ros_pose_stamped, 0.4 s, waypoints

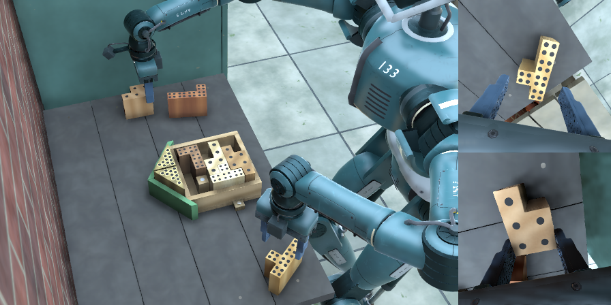R 602 -305 64, 0 0 -100, 14 -99 0, 50. L 365 267 119, 0 -1 -100, -73 68 -1, 67. Base. Camera 588 954 1147, -11 -68 -73, -99 16 0
right_pose: {position: {x: 0.6019, y: -0.3052, z: 0.0638}, orientation: {x: -0.998, y: -0.070, z: 0.000, w: 0.001}}
right_gripper: {position: 0.0503}
left_pose: {position: {x: 0.3645, y: 0.2665, z: 0.1192}, orientation: {x: 0.399, y: -0.917, z: 0.005, w: 0.001}}
left_gripper: {position: 0.0669}
base: {forward: 0.0000, left: 0.0000, turn_left: 0.000}

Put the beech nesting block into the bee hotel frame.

right_pose: {position: {x: 0.5979, y: -0.2997, z: 0.1543}, orientation: {x: -0.996, y: -0.092, z: 0.000, w: 0.001}}
right_gripper: {position: 0.0404}
